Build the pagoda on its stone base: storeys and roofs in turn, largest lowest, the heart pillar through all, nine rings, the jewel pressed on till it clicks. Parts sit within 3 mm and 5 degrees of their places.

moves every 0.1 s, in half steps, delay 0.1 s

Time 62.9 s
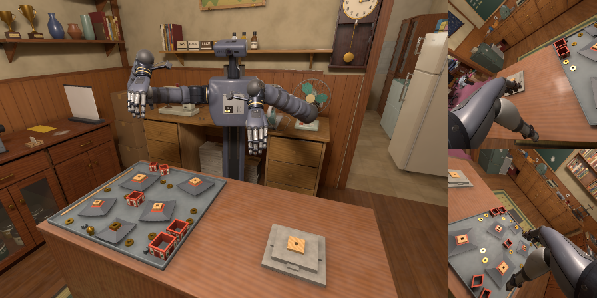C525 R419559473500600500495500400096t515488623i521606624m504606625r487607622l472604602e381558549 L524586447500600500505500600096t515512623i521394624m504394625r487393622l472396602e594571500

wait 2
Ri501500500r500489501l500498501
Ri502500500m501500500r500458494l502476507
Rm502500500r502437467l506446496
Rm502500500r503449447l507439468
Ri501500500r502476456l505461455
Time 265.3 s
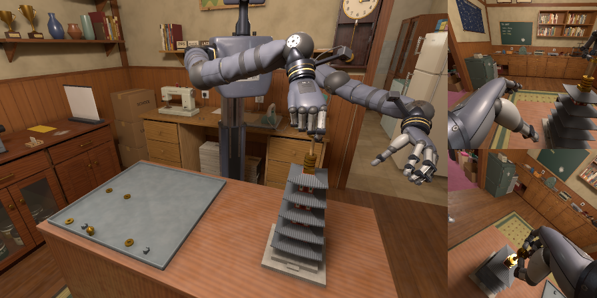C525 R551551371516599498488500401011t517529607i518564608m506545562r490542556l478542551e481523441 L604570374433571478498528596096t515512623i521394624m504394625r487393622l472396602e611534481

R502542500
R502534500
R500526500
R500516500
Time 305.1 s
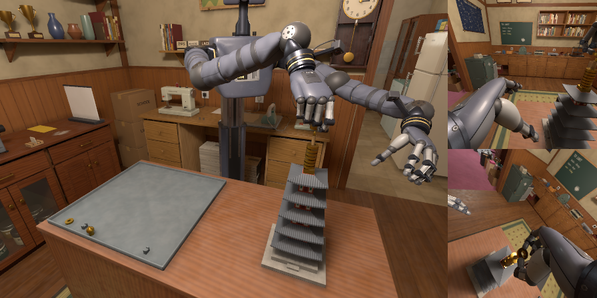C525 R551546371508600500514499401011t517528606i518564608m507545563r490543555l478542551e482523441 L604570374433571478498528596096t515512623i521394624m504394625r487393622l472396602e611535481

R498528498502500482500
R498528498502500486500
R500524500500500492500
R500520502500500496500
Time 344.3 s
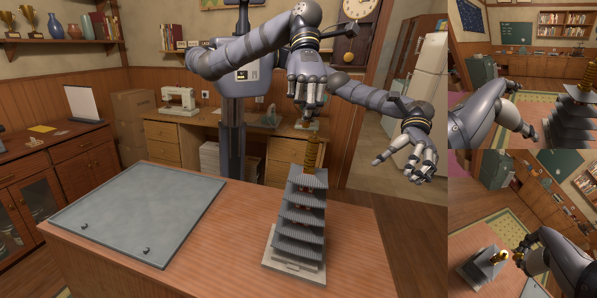C525 R549534371499600500488500401012t513533623i523559625m507561626r490543556l478542551e492513443 L604570374433571478498528596096t515512623i521394624m504394625r487393622l472396602e612535481

R520508496
R506506498500498498500
hold
hold
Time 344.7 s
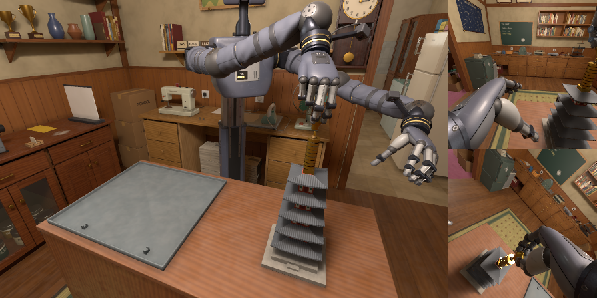C525 R552535371500600500489500401010t516534623i523559625m501559625r490543556l478542551e495512444 L604570374433571478498528596096t515512623i521394624m504394625r487393622l472396602e611535481

Rt502523491i498487495m504486493
R500500502492500498500t501520492i498488495m504487493
R502502508478500496500e462530488
R500506510476500494500e458534488
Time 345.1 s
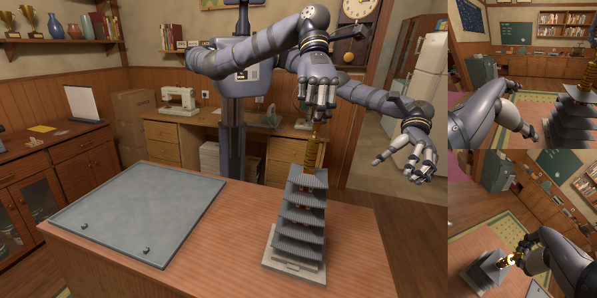C525 R552535371501600492489493401011t515533624i524558625m505561626r490543556l478542551e490516442 L605570374433571478498528596096t515512623i521394624m504394625r487393622l472396602e611535481

R498510506i497490496e478520494
R500512502
R502512500
R502514498
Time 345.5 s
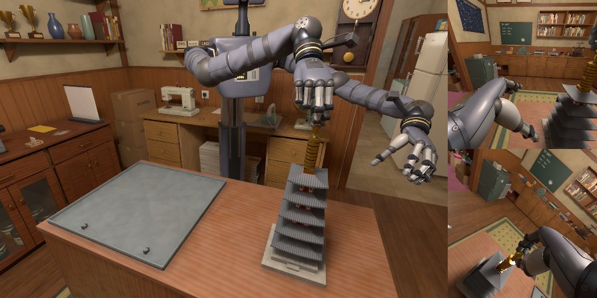C525 R552538372503599487488488401011t514533623i524558625m505561626r490543556l478542551e487519442 L604570374433571478498528596096t515512623i521394624m504394625r487393622l472396602e612535481

R500516496
R498520496
R498526496t504525490i498488495m500484491
R500530494t504528488i497487494m500482490
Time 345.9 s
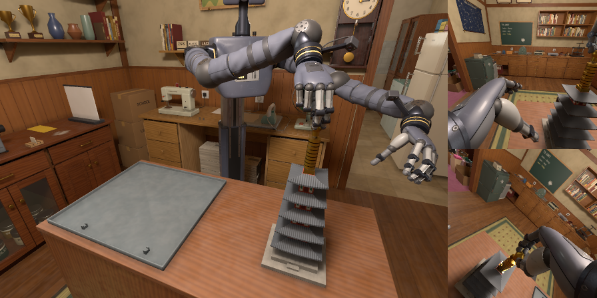C525 R552539371504599486489487402011t514533623i524558625m505561625r490543556l478542551e487520442 L604570374433571478498528596096t515512623i521394624m504394625r487393622l472396602e612535481

Rt505531486i497485494m500480490
Rt505532485m500482492
hold
hold
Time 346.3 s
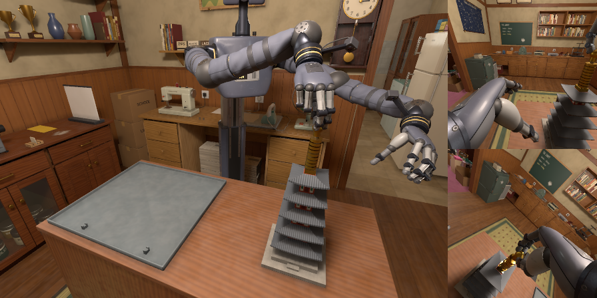C525 R553539371504599486489486402011t513534623i525558625m506562626r490543556l478542551e487520442 L604570375433571478498528596096t515512623i521394624m504394625r487393622l472396602e612535481

R498520498
R498514500
R500508500
R500502500
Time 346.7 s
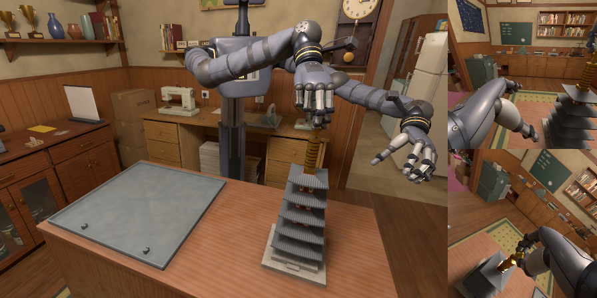C525 R552539371503599487488487402010t513534623i525557625m506562626r490543556l478542551e487520442 L604570374433571478498528596096t515512623i521394624m504394625r487393622l472396602e612535481

R500500502
hold
hold
hold
hold
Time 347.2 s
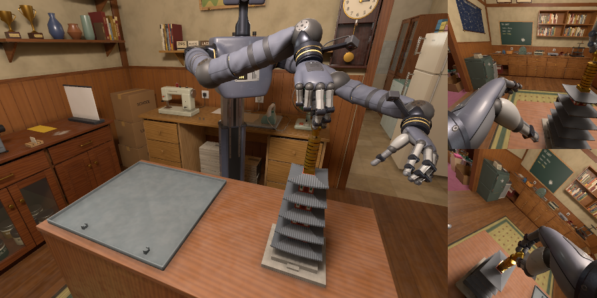C525 R552539372503599487488488401010t513534623i525557625m506562626r490543556l478542551e487520442 L604570374433571478498528596096t515512623i521394624m504394625r487393622l472396602e612535481

hold
Rt503516494i498493497m500490496
Rt500501500i500499500m500499500
Rt500499500i500501500m500502500
Rt500498500i500503500m500503500
Rt500497500i500504500m500504500
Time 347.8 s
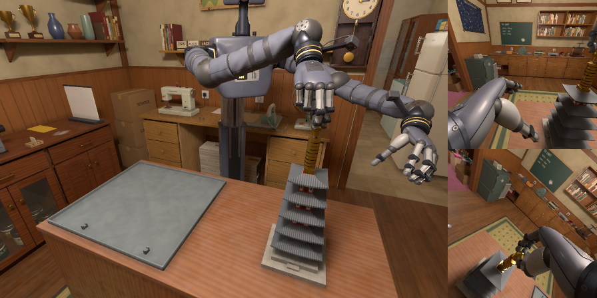C525 R552539372503599487488488401015t513532623i525559625m506564626r490543556l478542551e487520442 L604570374433571478498528596096t515512623i521394624m504394625r487393622l472396602e612535481

Rt501492500i500509500m500507500r500499502l500499501
Rt502488500i499514500m500510499r500496504l501497503
Rt502492500i499510500m500506499r500499505l500499504
Rt501496501m500502500r500499503l500499503
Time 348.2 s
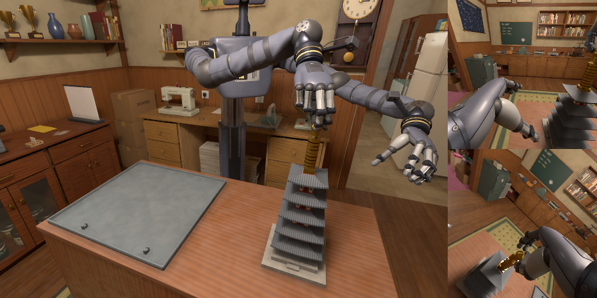C525 R552539372503599488488488401037t515521623i525573625m506574625r490541560l478540554e487520442 L604570374433571478498528596096t515512623i521394624m504394625r487393622l472396602e612535481

Rm500499500r500501505l500501504
R500490500i499500501l501499504
R500476500l501499504
R500460500r500500502
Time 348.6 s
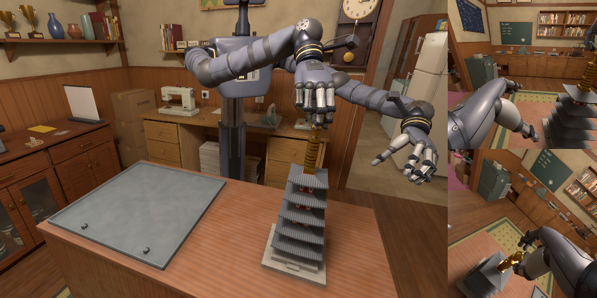C525 R552537372503599488488488401037t515521624i524573626m506573625r490541564l479539558e488519442 L604570374433571478498528596096t515512623i521394624m504394625r487393622l472396602e612535481

R500450502i500499500
R500452502r500499501
R500462500r500499501
R500478500
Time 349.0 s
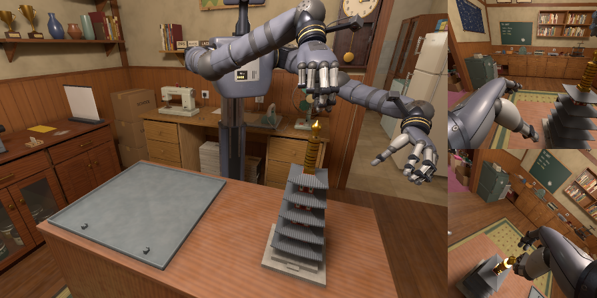C525 R552526372503599487488488401036t515521624i524572626m506573625r490541566l479539559e490513442 L604570374433571478498528596096t515512623i521394624m504394625r487393622l472396602e612535481

R500490500
hold
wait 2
Rt505502500i500504500
Rt529516498i502523499m500513503r500499505l500500502
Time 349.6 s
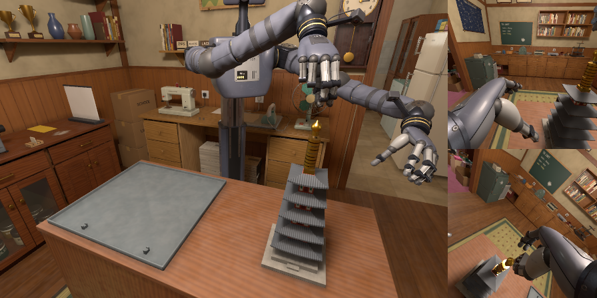C525 R552526372503599487488488401036t515521624i524572626m506573625r490540566l479539559e490512442 L604570374433571478498528596096t515512623i521394624m504394625r487393622l472396602e612535481

Rt548537485i502545492m500539502r498509535l500500514
Rt547555468i503560475m499558492r493551554l492522540
Rt520562456i501544476m498560478r493595532l482564537
Rt492551462i500523484m498537480r495589501l478580510
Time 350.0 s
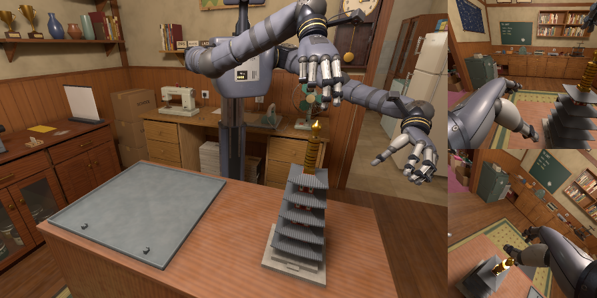C525 R552526372503599487488488401045t569564604i527626612m506621624r486566616l477547590e490512442 L604570374433571478498528596096t515512623i521394624m504394625r487393622l472396602e612535481

Rt490528478i500509491l487559489
Rt490513490i500505494m500508492r500515489l497523487
Rt495503499i500504495m500506495r499509492l502508493
R500506498496500502500t495502500i500503496m500505496r499507494l501505495
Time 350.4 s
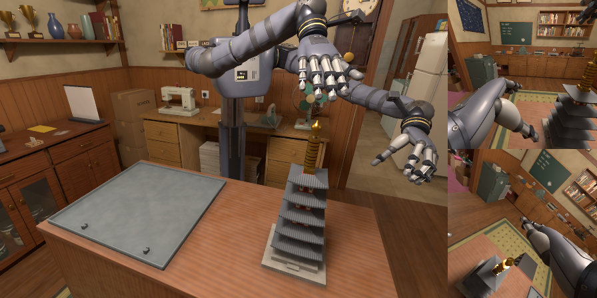C525 R552526372503599487488488401027t559603573i526641601m504649606r483638604l459618590e490512442 L604570374433571478498528596096t515512623i521394624m504394625r487393622l472396602e612535481

R500516492492500502500m500503497r499505495
R502528486488500502500t496501500i500502497
R502536484482500504500t501500500r500502497
R502546484478500506500t501500500i501503497r500503497e484532498
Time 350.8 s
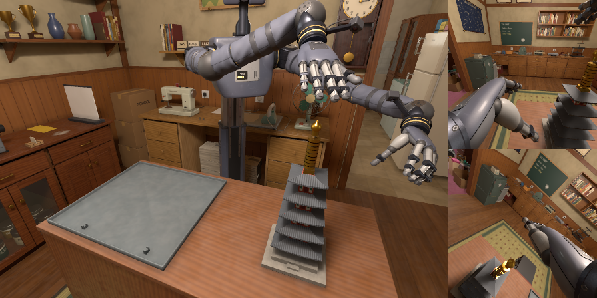C525 R553531369501598478489478403028t554604574i526641600m504653602r482643600l460623585e489517442 L604570374433571478498528596096t515512623i521394624m504394625r487393622l472396602e612535481

R502554484474502506500e486534498
R500558484474502506500i501503497
R502558488474500506500i500502497r500501498
R502552492478500506500t501499500r500500499
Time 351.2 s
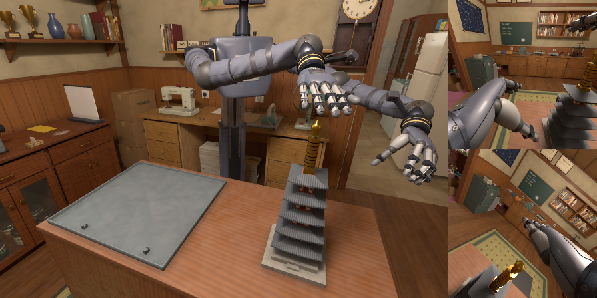C525 R553544364496591459489459409029t556604574i527644597m504654601r482646597l460623585e485525442 L604570374433571478498528596096t515512623i521394624m504394625r487393622l472396602e611535481

R500546496486500504500r500499501
R500538498494500502500t500500501i500501498r500499501
R500534500i500501498
R500526500i500502497
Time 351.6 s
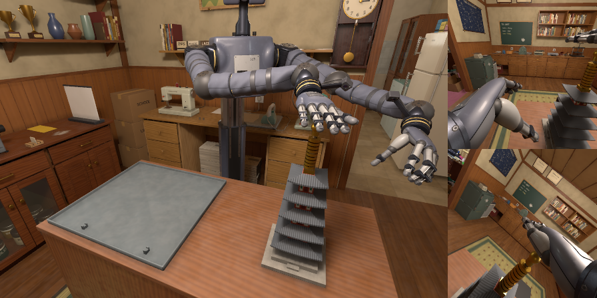C525 R553552364495588453490453412029t556603574i527642599m504654601r482645597l460623585e485531443 L604570374433571478498528596096t515512623i521394624m504394625r487393622l472396602e611535481

R500520500i500502497
R500512500
hold
hold
